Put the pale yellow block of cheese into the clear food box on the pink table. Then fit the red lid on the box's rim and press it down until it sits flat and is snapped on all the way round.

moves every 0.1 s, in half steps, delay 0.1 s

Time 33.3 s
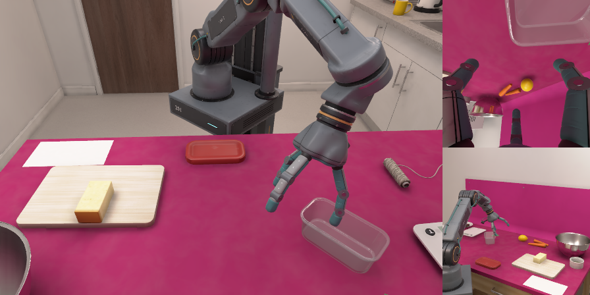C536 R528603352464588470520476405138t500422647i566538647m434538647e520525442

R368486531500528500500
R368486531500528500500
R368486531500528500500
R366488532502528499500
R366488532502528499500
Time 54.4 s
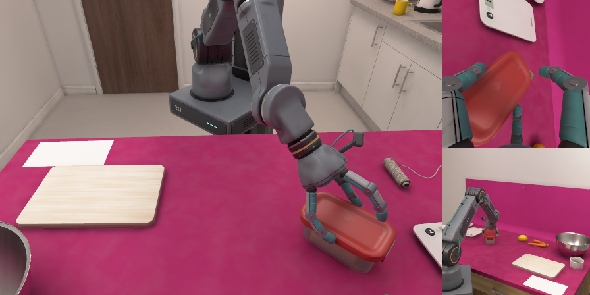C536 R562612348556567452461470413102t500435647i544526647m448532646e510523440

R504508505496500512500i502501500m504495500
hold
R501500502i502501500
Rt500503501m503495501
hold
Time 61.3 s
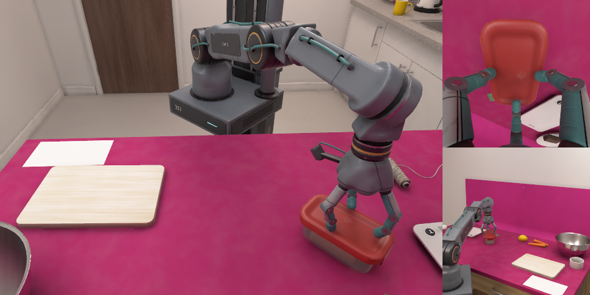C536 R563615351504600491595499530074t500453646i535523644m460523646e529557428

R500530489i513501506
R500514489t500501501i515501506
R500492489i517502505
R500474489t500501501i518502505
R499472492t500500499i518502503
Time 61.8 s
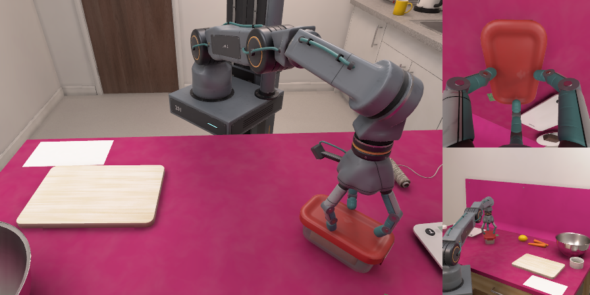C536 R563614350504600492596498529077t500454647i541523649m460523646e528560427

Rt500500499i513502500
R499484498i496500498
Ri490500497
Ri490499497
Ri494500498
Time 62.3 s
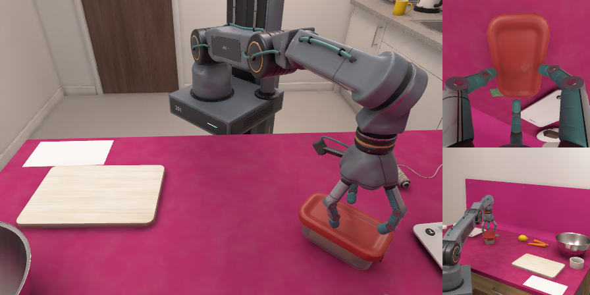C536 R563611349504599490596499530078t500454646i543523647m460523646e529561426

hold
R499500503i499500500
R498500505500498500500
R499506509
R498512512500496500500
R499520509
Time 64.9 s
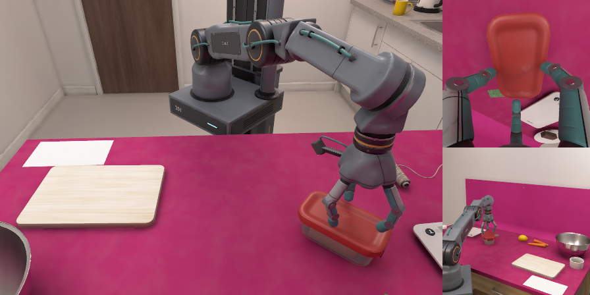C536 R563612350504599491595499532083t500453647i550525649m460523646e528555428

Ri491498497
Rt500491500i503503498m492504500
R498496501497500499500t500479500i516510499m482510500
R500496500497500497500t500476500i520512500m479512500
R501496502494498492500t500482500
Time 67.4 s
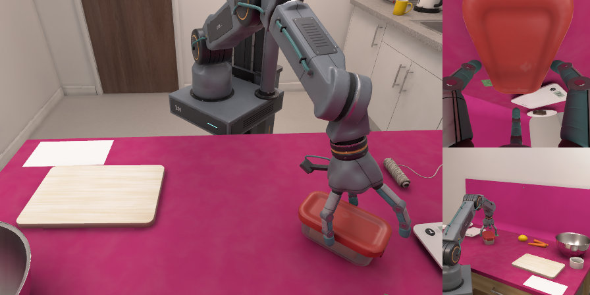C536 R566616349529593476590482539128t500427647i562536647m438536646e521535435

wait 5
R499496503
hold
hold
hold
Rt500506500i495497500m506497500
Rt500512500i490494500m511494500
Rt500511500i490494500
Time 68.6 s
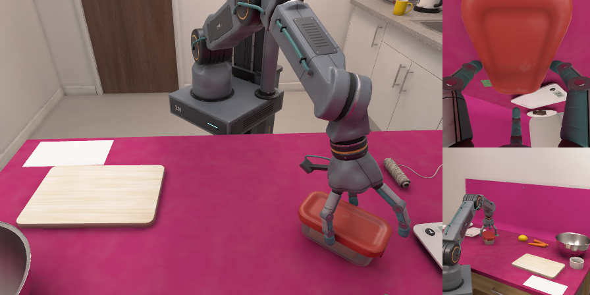C536 R566616349529593476590482539117t500433647i558533647m443533646e521535435

Rt500508500i496498500m505497501
Rt500497501i497498501m503498501
Rt500503501i488492501m511494501
Rt500510501i480487500m519489499
Rt500515500i480487499m519489498
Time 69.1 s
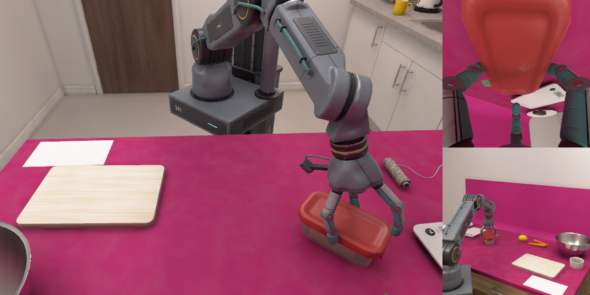C536 R566616349529593476590482539100t500435647i551531647m457525647e521535435

Rt500520499i478484497m518490496
R498494501t500517499i486483498m506496498
R499490503t500512500i493483499m497501501
R497486503t500509500i497484500m491505502
R497484503t499507500i497487500m490506502
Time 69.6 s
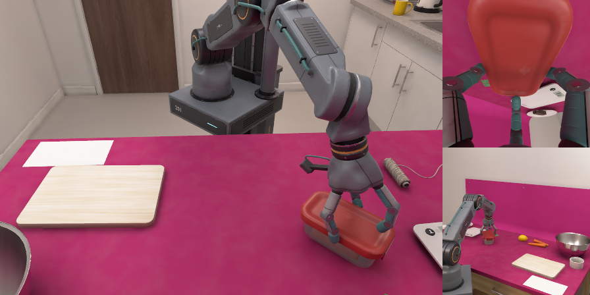C536 R566616349529593476590482539091t500437647i550533647m467519646e521534435

R498486501t500506500i495490500m492505501
R498490501t500505500i494492500m493504500
R499492503i494493500m495503500
Rt500505501i495494500m496502500
Rt500504501
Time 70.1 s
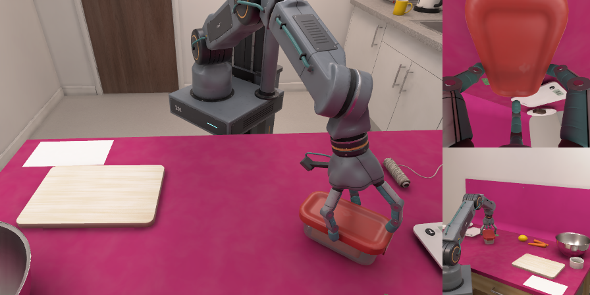C536 R566614349529593476590482539101t500436646i552532647m457525647e521534435

Ri495495500m498501500
Ri496495500
hold
R498498501m499501500
R498502501
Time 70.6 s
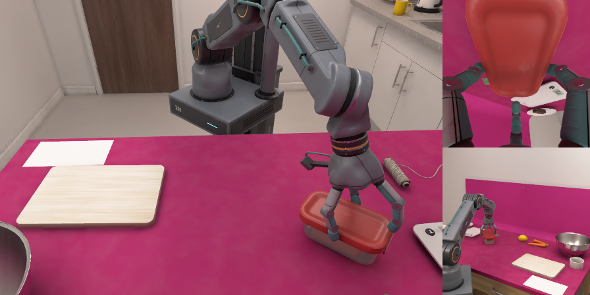C536 R566614349529593476590482539102t500435647i553532646m455526647e521534435

R498506501t500504500
R499508503
R497506503i496496500m499500500
hold
hold
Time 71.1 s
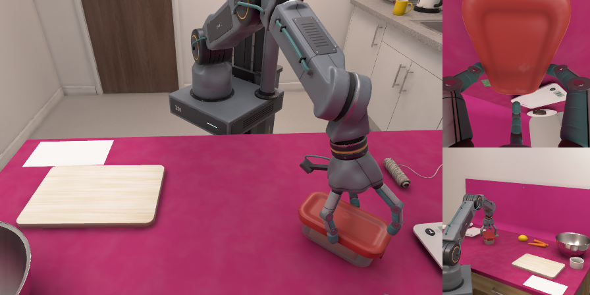C536 R566616349529593476590482539103t500435646i553532646m455526647e521535435

hold
R499498503t500503500i497497500
Rt500501500i499499500
Rt500499500i501500500m499501500
Rt500497500i503501500m497502500
Rt500495500i505502500m495503500
Rt500484499i514507500m481511500
Rt500485500i516508500m477513500
Rt500491500i512506500
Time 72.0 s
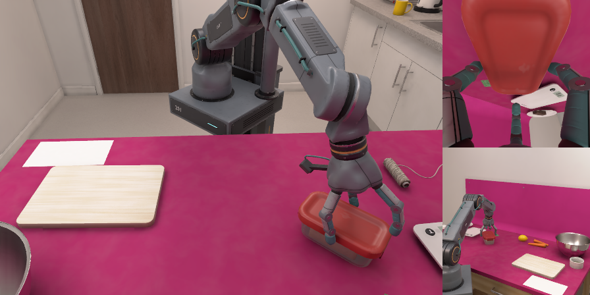C536 R566616350529593476590482539128t500423646i563537647m442533648e521535435

Rt500497501
Rt500499500
Rt500500501
Rt500501500
hold
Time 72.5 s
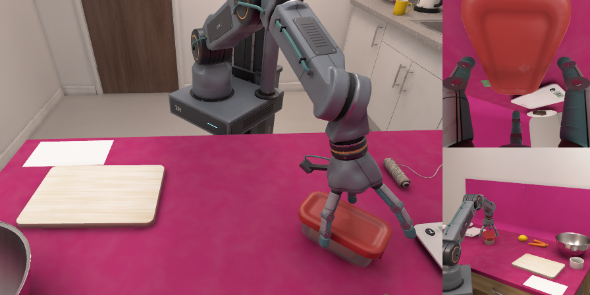C536 R566616350529593476590482539142t500418647i571541646m429541647e521535435

hold
R498496501
hold
R498492501
R499480503
R498462505499500498500
R495442513495502493500
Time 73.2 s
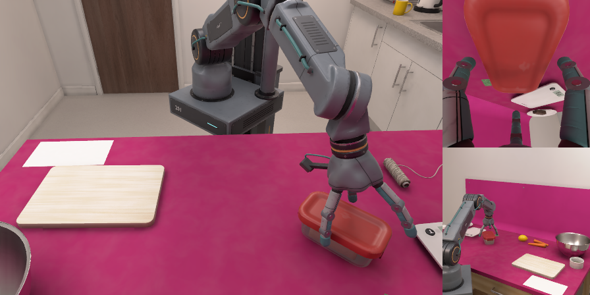C536 R566614350529593476590482539142t500418647i571541646m429541647e521534435

R491430519491506489500
R487430527483508481500
R484434535478510474500
R481444543476512473500
R478450546476514473500
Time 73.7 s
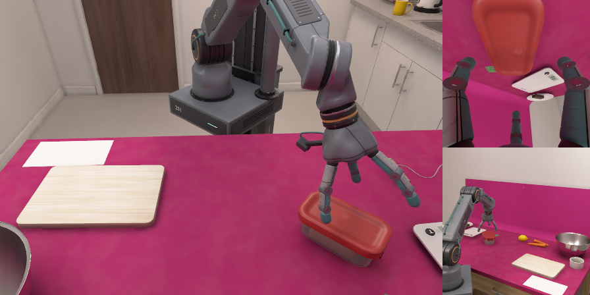C536 R564601355540585464589473537142t500418647i571541646m429541647e515518446

R477460544477514477500
R476468542479512481500
R478474540482510484500
R479476539486506488500
R486484528492504492500
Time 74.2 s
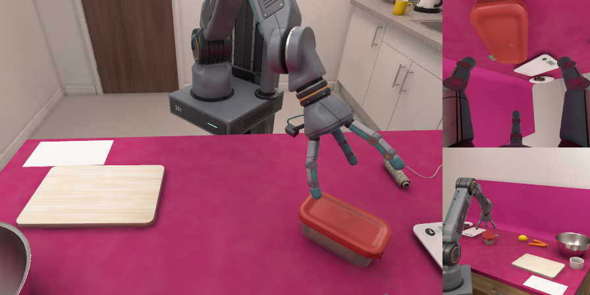C536 R560594363548572450588466534142t500418647i571541646m429541647e509506457

hold
R496496506
hold
hold
hold
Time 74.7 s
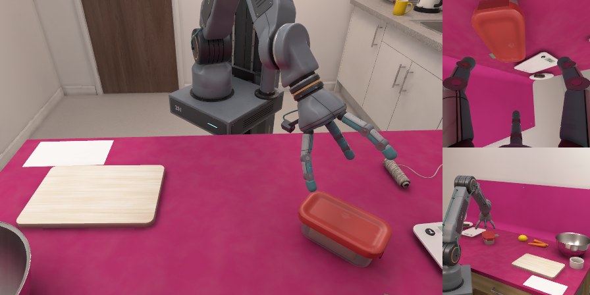C536 R559593364548571448587465534142t500418647i571541646m429541647e508505459

hold
hold
hold
hold
hold
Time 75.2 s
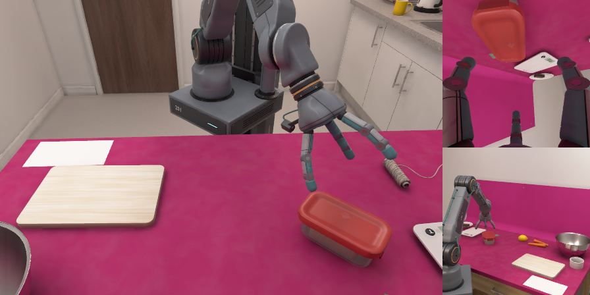C536 R559593364548571448587465534142t500418647i571541646m429541647e508505459

done
